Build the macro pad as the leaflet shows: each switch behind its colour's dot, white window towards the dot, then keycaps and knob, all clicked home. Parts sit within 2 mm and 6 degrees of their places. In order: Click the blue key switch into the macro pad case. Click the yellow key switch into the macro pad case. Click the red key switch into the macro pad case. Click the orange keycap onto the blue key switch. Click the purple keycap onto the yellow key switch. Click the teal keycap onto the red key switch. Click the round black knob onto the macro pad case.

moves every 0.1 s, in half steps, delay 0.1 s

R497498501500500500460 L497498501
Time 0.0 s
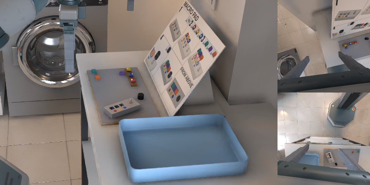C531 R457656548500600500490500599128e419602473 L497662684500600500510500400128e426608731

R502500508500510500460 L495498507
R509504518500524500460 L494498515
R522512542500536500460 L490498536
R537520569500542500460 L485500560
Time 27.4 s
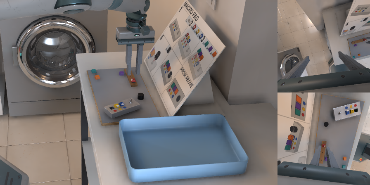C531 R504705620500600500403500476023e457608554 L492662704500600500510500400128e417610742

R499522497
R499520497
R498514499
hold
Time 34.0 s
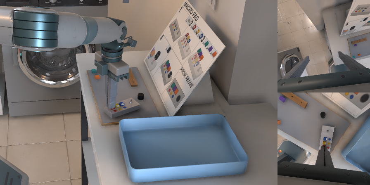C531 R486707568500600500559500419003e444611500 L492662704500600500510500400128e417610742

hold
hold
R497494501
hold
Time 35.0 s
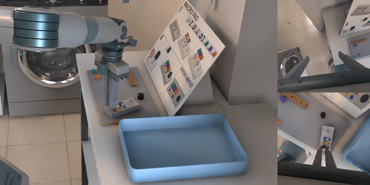C531 R486707568500600500559500419013e444611500 L492662704500600500510500400128e417610742

hold
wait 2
R498488499500500500516
R496476502
R491462523
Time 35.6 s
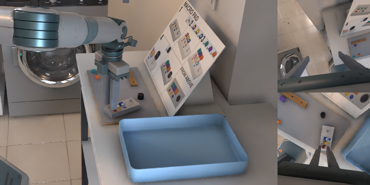C531 R486707568500600500559500419029e444611500 L492662704500600500510500400128e417610742

R484456547
R478466582500504500500e525474559
R472478607500510500500
R468490621500514500500
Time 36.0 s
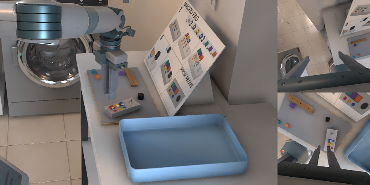C531 R484701576500600500558500419029e445608503 L492662704500600500510500400128e417610742

R466496627500514500500
R465498629501514498500
R462498629501514498500e533494610
R462498629501516498500e530498615
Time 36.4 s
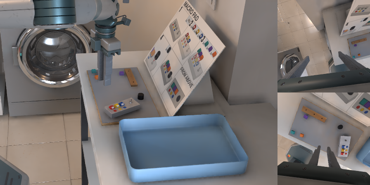C531 R479700597500600500551500414029e451605519 L492662704500600500510500400128e417610742

R463498628500516500500e524498616
R467504618502516501500e521506611
R472512604502514501500
R479518573501514498500
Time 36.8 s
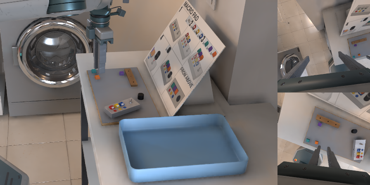C531 R473701618500600499543499410029e455604537 L492662704500600500510500400128e417610742

R485522543501514498500
R492516519
hold
hold
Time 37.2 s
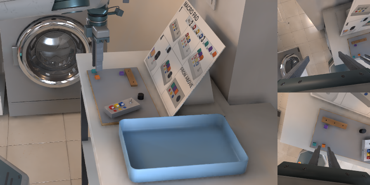C531 R471704625500600500537499407029e456606547 L492662704500600500510500400128e417610742

R498500499
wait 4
R499498494
hold
hold
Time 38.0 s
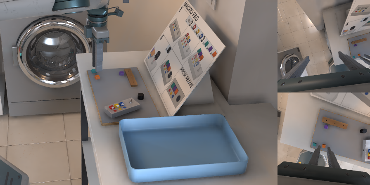C531 R471704626500600500537500407029e456606547 L492662704500600500510500400128e417610742

hold
hold
R498514499
R498528499
R498544499
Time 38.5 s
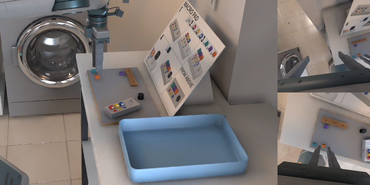C531 R471705625500600500537500407029e456606547 L492662704500600500510500400128e417610742

R498546499
R498540499
R498528499
R498516499
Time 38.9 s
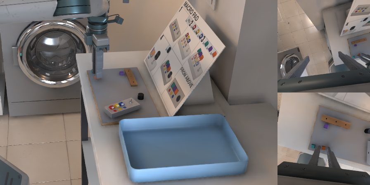C531 R471712625500600500537500407029e457611548 L492662704500600500510500400128e417610742

hold
hold
R499498497500500500481
R498498496
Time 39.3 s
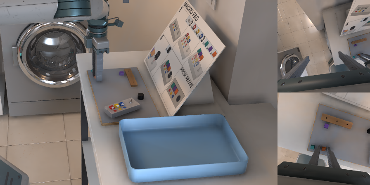C531 R471714625500600500537500407029e458612548 L492662704500600500510500400128e417610742

hold
hold
R498498499
hold
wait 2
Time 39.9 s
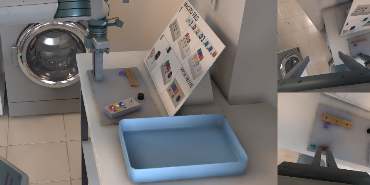C531 R471714625500600500537500407017e458612548 L492662704500600500510500400128e417610742

R498486499
R498472496
R501444491
R506424480
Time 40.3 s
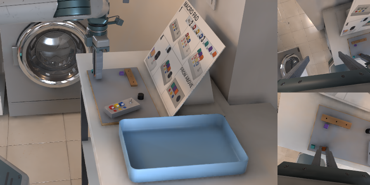C531 R471712625500600500537500407017e457612548 L492662704500600500510500400128e417610742

R520426450502496501500
R535446417502490501500e486474425
R547470389500488500500
R555486378500486500500
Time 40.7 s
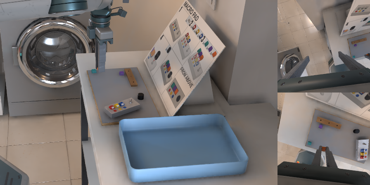C531 R475701617500600500540500408017e456605540 L492662704500600500510500400128e417610742

R554494375500486500500
R556496373500486500500
R556498373498486499500
R554500375498486499500
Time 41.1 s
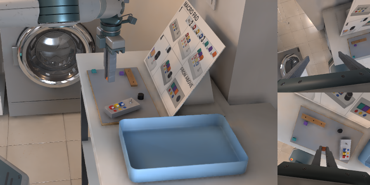C531 R485700597500600501547501412017e453606524 L492662704500600500510500400128e417610742

R550504381498484499500e479518432
R545510395500484500500e481518443
R532518422500484500500
R518524452500486500500
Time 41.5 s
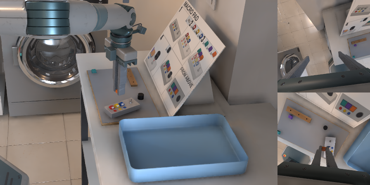C531 R493701578500600501555501416017e449608511 L492662704500600500510500400128e417609742

R508518478498490499500
hold
R499502497
hold
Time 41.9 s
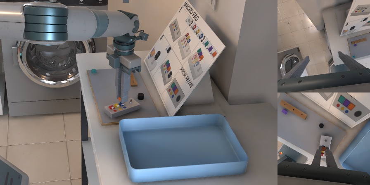C531 R495704574500600500559500419017e448611508 L492662704500600500510500400128e417610742

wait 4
R499496502
hold
hold
R497498501
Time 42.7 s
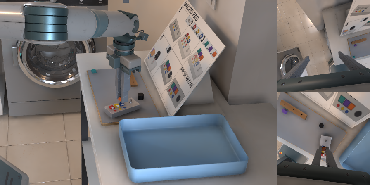C531 R495704574500600500559500419017e448611508 L492662704500600500510500400128e417610742

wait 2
R497504501
R497508501
R497512501
R498510499
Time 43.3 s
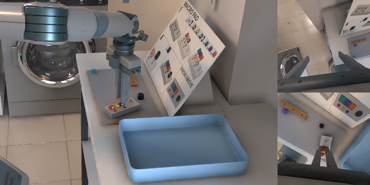C531 R495705575500600500559500419017e448611508 L492662704500600500510500400128e417610742

R498508499
R498508499
R498510499
R498514499
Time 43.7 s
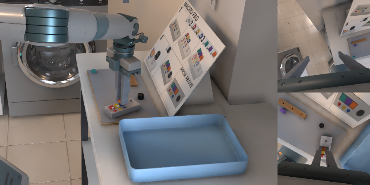C531 R495707575500600500559500419017e448612508 L492662704500600500510500400128e417610742

R498516499
R498522499
hold
hold
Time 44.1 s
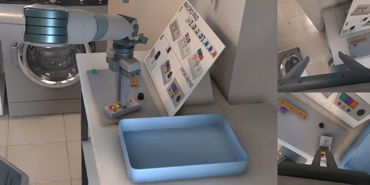C531 R495708575500600500559500419017e448613508 L491662704500600500510500400128e417610742

R497508501
R497498501
R497496501
R497494501
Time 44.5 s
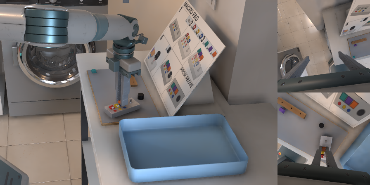C531 R495708575500600500559500419017e448613508 L492662704500600500510500400128e417610742

hold
hold
hold
hold
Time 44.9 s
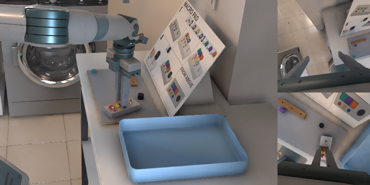C531 R495708575500600500559500419017e448613508 L492662704500600500510500400128e417610742

hold
R498494499
hold
R498496499
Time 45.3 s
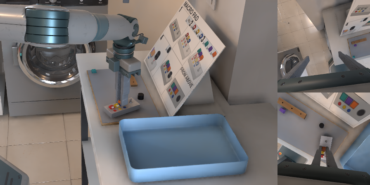C531 R495707575500600500559500419017e448613508 L492662704500600500510500400128e417609742

R498498499500500500510
R498498499500500500509
hold
hold
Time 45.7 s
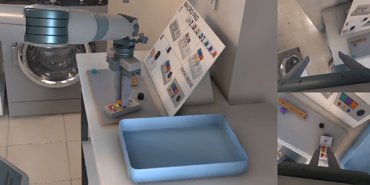C531 R495707575500600500559500419026e448612508 L492662704500600500510500400128e417609742

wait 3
R497488501500500500503
R498476503
R497462525
R497458551500502500500
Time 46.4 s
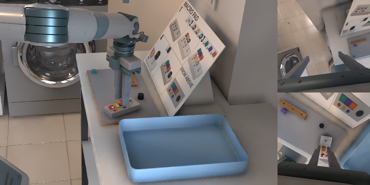C531 R495705575500600500559500419029e448612508 L492662704500600500510500400128e417610742

R494466586500510500500e525480570
R493478612500518500500
R494490629500524500500
R493496634500526500500
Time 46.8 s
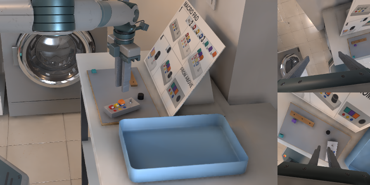C531 R495700589500600500554500416029e451608517 L492662704500600500510500400128e417610742

R492498635500528500500
R493498634501528498500
R492498635501528498500
R491500632501528498500e514508628
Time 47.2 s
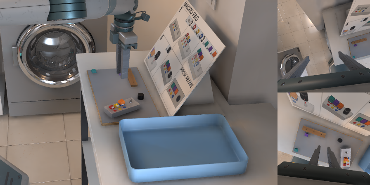C531 R494700611500600500540500408029e456609536 L492662704500600500510500400128e417609742

R492504625501528498500
R495510610501528498500
R494516579501528498500
R497520547501526498500
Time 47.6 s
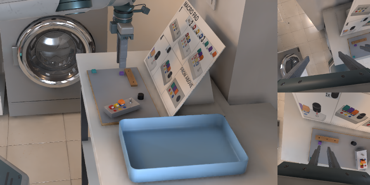C531 R492702631500600499525500403029e457610555 L492662704500600500510500400128e417609742

R498516520501518498500
R498510506
hold
R497500498500502500500
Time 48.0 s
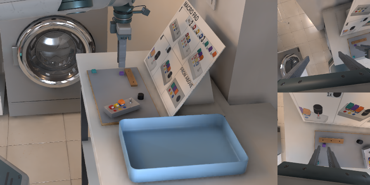C531 R492704635500600500515500401029e457612561 L492662704500600500510500400128e417609742

hold
hold
R499512497
R499528497
R499542497
